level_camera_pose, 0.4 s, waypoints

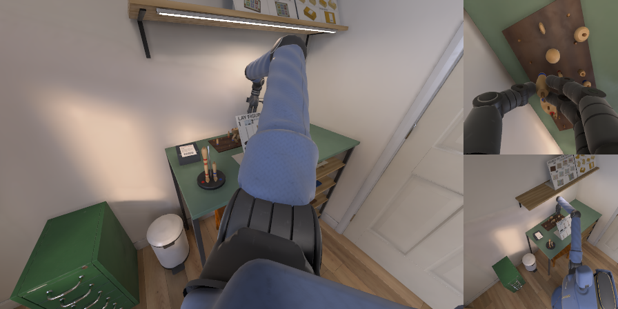R 126 394 1099, -18 98 1, 3 1 -100, 13, tips 0 -18 176, 15 17 178, -15 18 178. Base. Head -72 32. Camera 518, 0 54 84, 100 0 0
R532599525482598501503501400013t500500500i500500500m500500500 B500500500 E500500

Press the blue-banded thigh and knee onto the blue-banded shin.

R526597505484598493544501410000t500514493i500486495m500487495
